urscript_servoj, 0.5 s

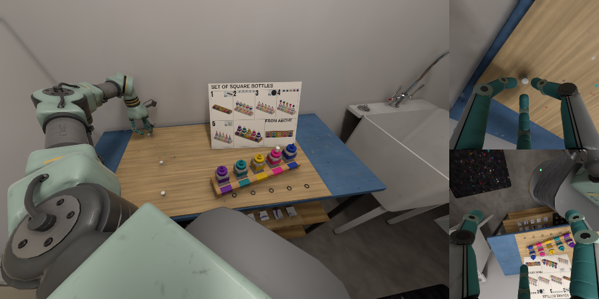R joints -6 138 49 116 -69 115 106, 269 -231 439, 0 0 -100, 0 100 0, 142, tips 0 -82 147, 71 41 147, -71 41 147. L joints 97 76 -115 51 -104 92 -123, 384 716 55, -1 0 -100, 36 -93 0, 28, tips 0 22 146, 19 -11 147, -19 -11 146. Torso joints 346. Base. Head 32 47. Camera 91 45 560, 57 36 -73, 54 -84 0
servoj([-0.1044, 2.4018, 0.8622, 2.0328, -1.2076, 2.0051, 1.8424]) # right
rq_move(0) # right
set_thumb([0.000, -0.082, 0.147]) # right
set_index([0.071, 0.041, 0.147]) # right
set_middle([-0.071, 0.041, 0.147]) # right
servoj([1.6922, 1.3333, -2.0089, 0.8956, -1.8237, 1.6053, -2.1447]) # left
rq_move(205) # left
set_thumb([0.000, 0.022, 0.146]) # left
set_index([0.019, -0.011, 0.147]) # left
set_middle([-0.019, -0.011, 0.146]) # left
set_torso([0.346])
set_base([0.000, 0.000, 0.0000])
set_head([0.5652, 0.8199])

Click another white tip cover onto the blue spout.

servoj([1.6897, 1.3403, -2.0062, 0.9182, -1.8253, 1.5933, -2.1230]) # left
set_thumb([0.000, 0.021, 0.146]) # left
set_index([0.019, -0.011, 0.146]) # left
set_middle([-0.019, -0.011, 0.147]) # left
set_base([0.000, 0.000, -0.0004])
